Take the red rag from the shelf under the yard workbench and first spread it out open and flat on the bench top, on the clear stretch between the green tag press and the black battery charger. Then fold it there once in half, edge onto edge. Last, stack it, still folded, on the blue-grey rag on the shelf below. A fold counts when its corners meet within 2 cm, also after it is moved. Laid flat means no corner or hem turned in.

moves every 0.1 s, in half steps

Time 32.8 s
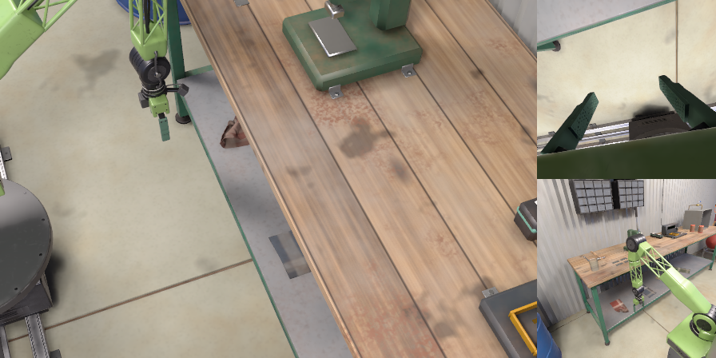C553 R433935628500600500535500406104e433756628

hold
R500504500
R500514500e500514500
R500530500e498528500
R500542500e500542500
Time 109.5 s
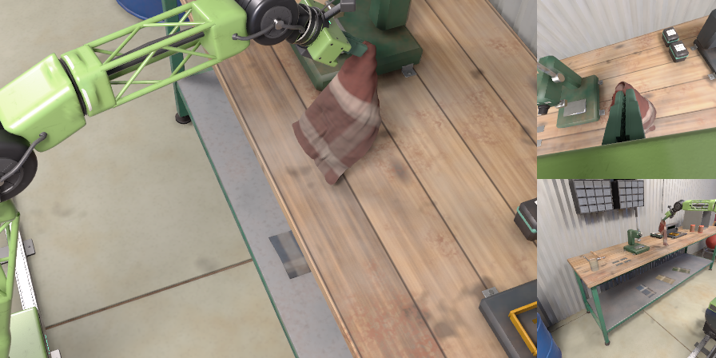C553 R555743503573562527534500406002e408720432

R579498538
R577496536
R577496536
R577498538
R575498538
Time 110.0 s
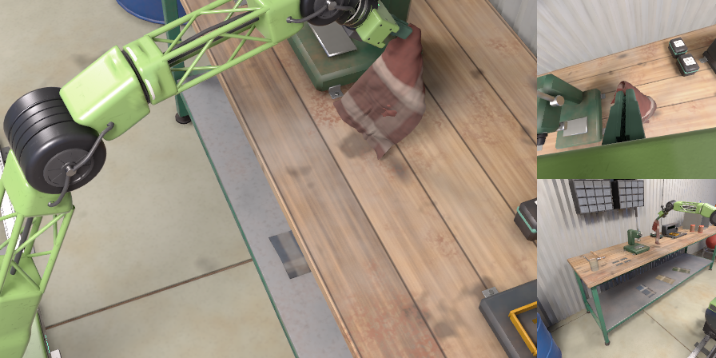C553 R576742513573562527534500406002e430730443

R565498532
R554498526
R537498519
R524500512
R506500499
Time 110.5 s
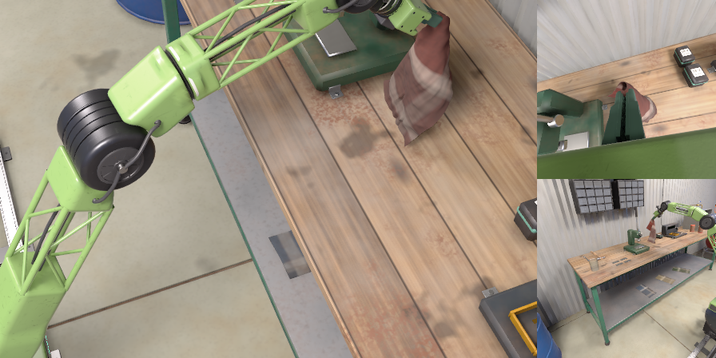C553 R588741520574562527534500406002e445739451

R496508487502502500500
R483512471504504501500
R476522461504504503500
R472528452504504503500
R472530450504506503500
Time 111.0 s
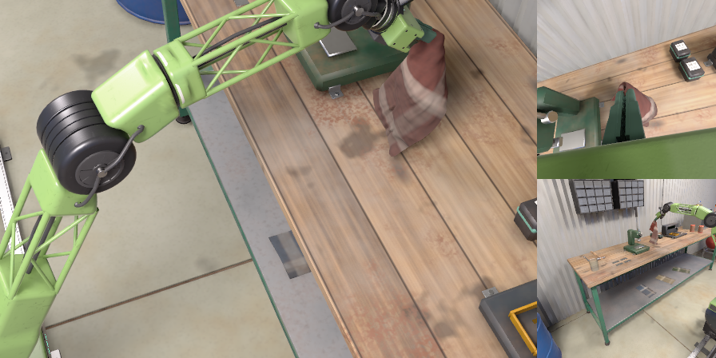C553 R584746512574562527532503405002e437733444

R472530450504506503500
R472532450506508503500
R471536448511514504500
R472542450515520505500
R472546450517522507500
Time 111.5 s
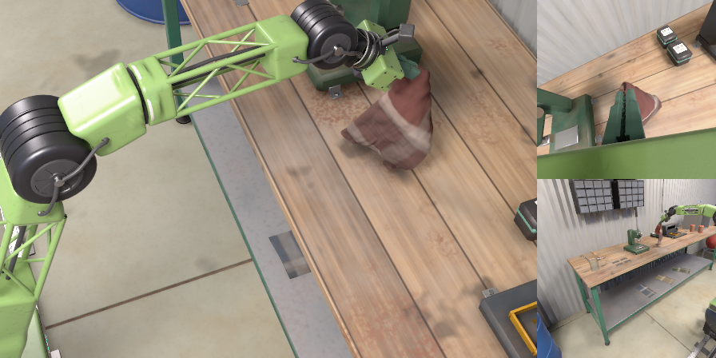C553 R577756499575561524521512403002e425726435

R472548450519524507500
R472550450521526508500
R472550452521526508500
R474550451519526507500
R474548451519526507500
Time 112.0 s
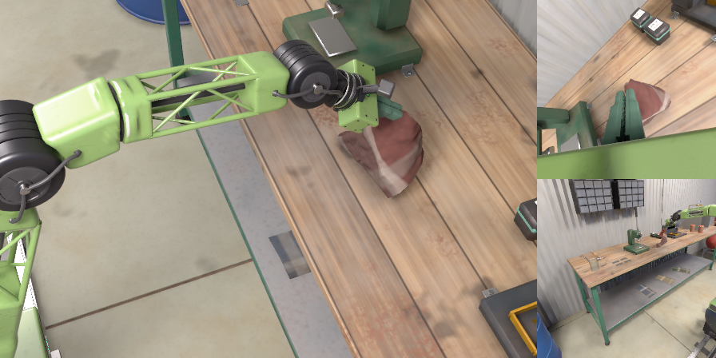C553 R570769485576562518498530405002e415721429

R474548455521526508500
R475550457523528508500
R475548455523530508500
R475548455523530508500
R477550455523528508500
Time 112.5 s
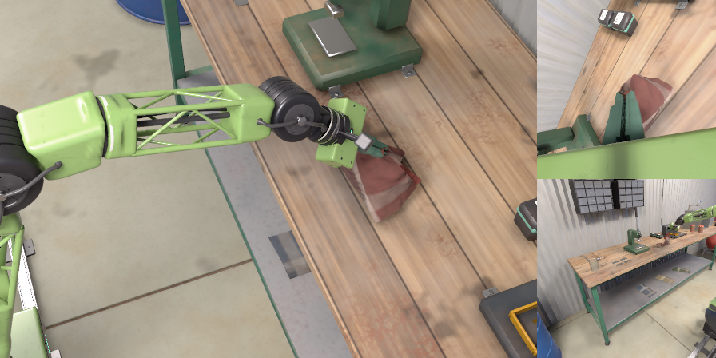C553 R563782473576564512471548417002e410719425

R475550457523528508500
R475548457523530508500
R475548457523530508500
R477548457523530510500
R477548459523528510500
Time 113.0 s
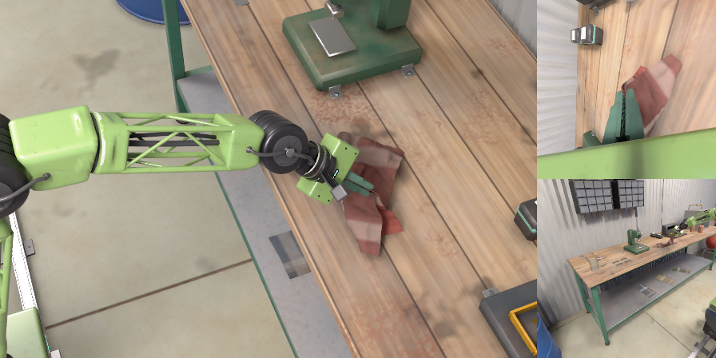C553 R557795462573568506448561440002e406718422

R476548461523528508500
R477546459523530508500
R477544459523530508500
R476544461523528508500
R480540466521528508500
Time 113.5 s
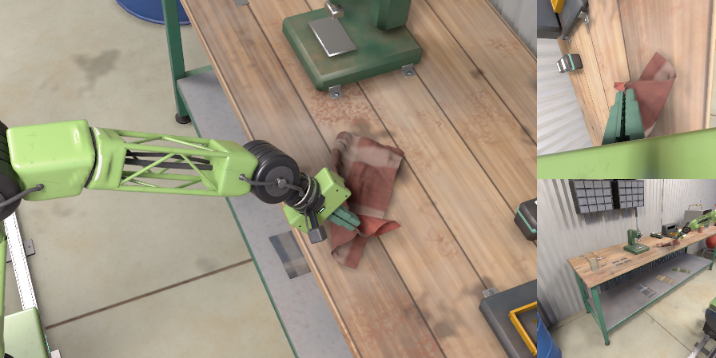C553 R551807451569572502431566470002e405717419

R481534468519526507500
R483530471515520505500
R485528473511514504500
R484528475509512504500
R486526475509514504500
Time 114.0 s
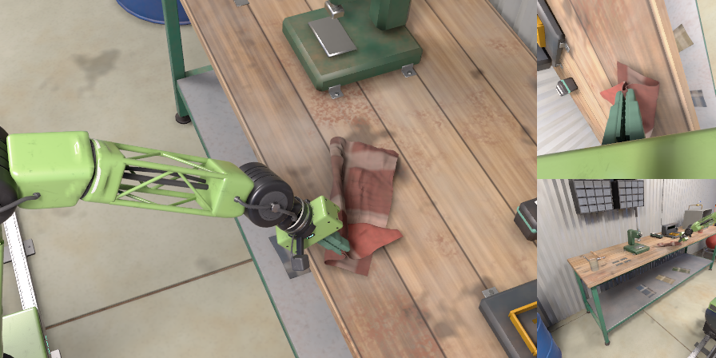C553 R546816443566575501425566491002e404717417

R488520478509512504500
R491516484508508503500
R494506491
R498502498
hold
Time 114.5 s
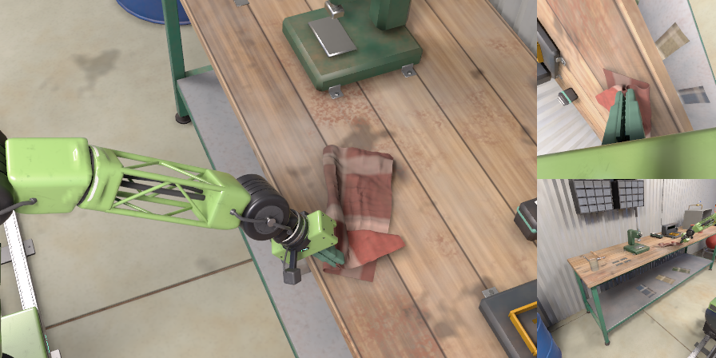C553 R544819440564577501423564500002e404717416

hold
hold
R504496501500500500514
R506492499500500500528
R506488499
R506488499
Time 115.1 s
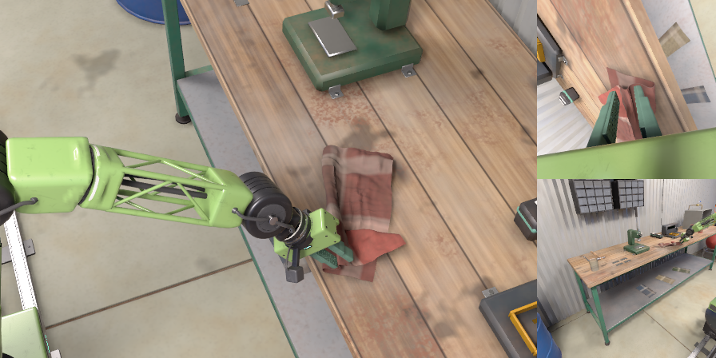C553 R545817440564577501423564500030e404717416

R504492501
R500496500
R490488500
R482478501
R473464503
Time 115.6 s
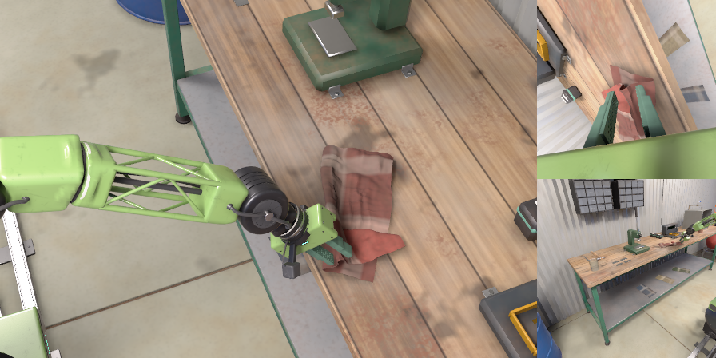C553 R543813440564577500423564500030e401716416

R470456507500498500505
R476458512495486503500
R485470516488474508513
R493476519486464510500
R494478521486460510500
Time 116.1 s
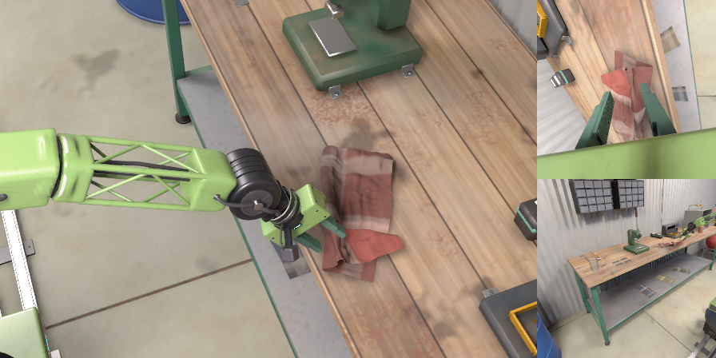C553 R538804444560580507422560479044e394715414

R498478522486458512509
R497474526483452513500
R497470528481446513511
R497470530479442515500
R497470530479442515510
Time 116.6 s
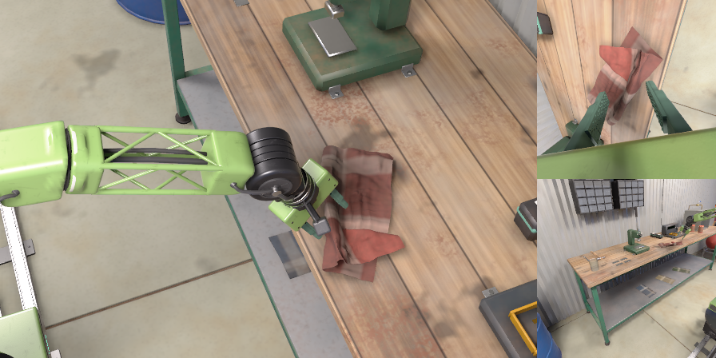C553 R537797451543589517437543436064e399716415

R497470530479442515500
R495466530479442515510
R495468528479440517500
R495470528479440517511
R495468526479442515500
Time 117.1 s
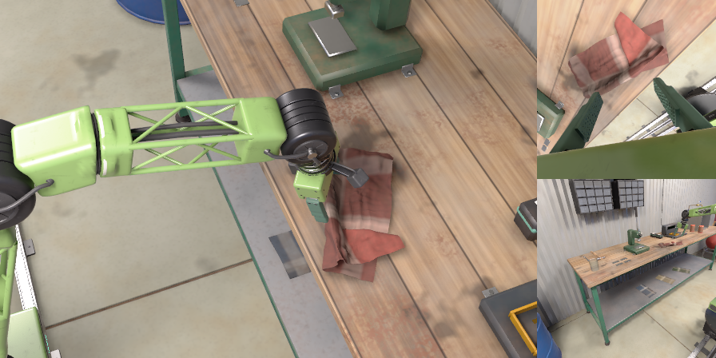C553 R536788458521597516477521405088e410719419

R495468526479442515511
R496466524479442515500
R498470524479444515507
R497472518481452513500
R500476514486460512500
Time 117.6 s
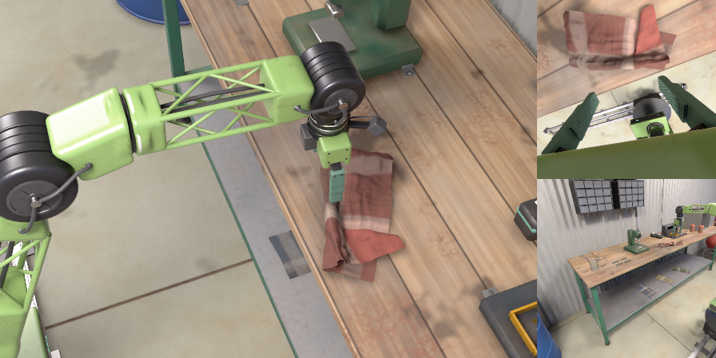C553 R535779464503600504524503403102e422723426

R498482512490472508500
R501492508493484505500
hold
R500500500
R498500500500500500500
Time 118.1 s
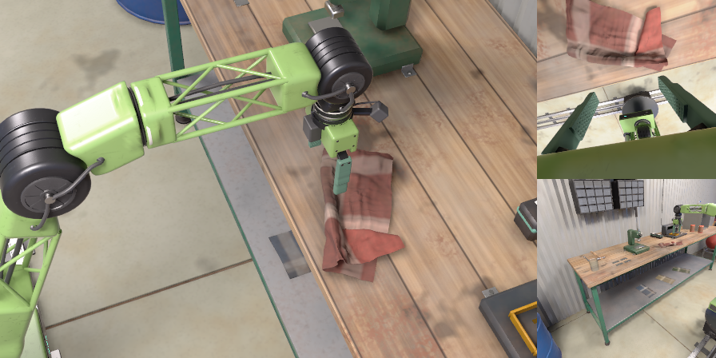C553 R535777465500600500534500406102e426725428

R500500500
R502502500500498500500
R506506503500494500500
R510512510500486500500
R521524518500472500500
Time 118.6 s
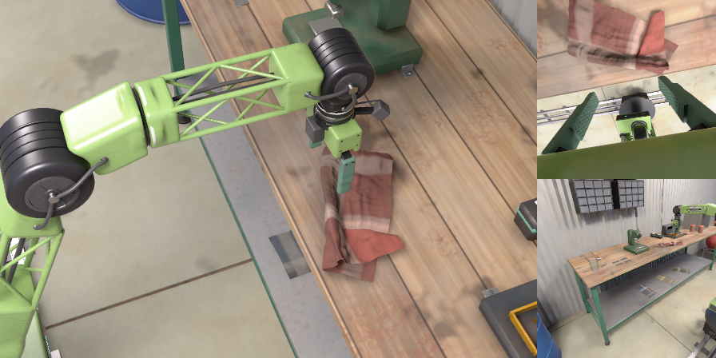C553 R536779467500600500541500409102e427725429

R530536526500458500493
R541548534500446500500
R546552539500438500488
R550558541500432500500
R550558541500432500494
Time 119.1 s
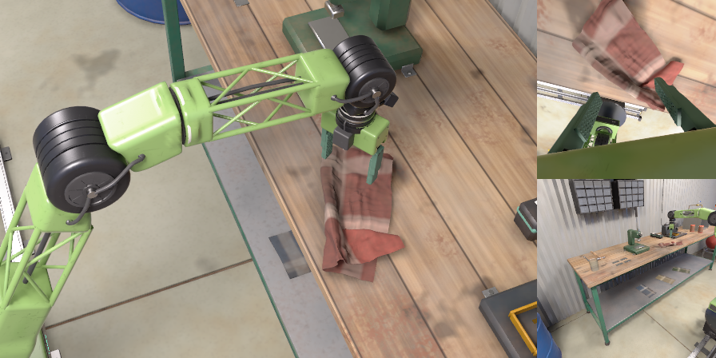C553 R548793476500600500583500444087e438731435

R550558541500432500500
R546556541500436500497
R535548533502444498500
R524542523502458498500
R516542513500476500500
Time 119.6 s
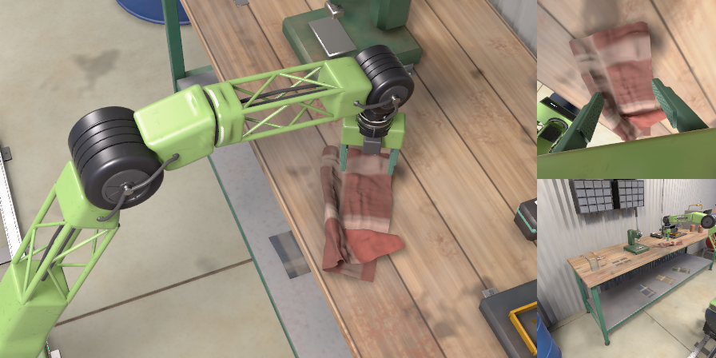C553 R557805484500600500599500488080e449739441

R508550510
R499548504
R490542500
R482530501
R473516501
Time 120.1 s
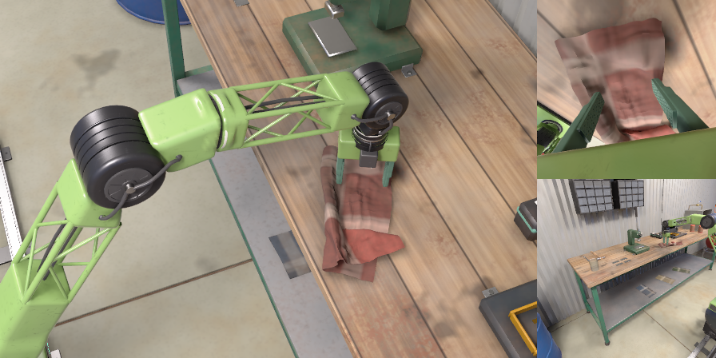C553 R555817486500600500600500491080e450739442

R475514504
R481518503
R492522501
R496518499
R500512500
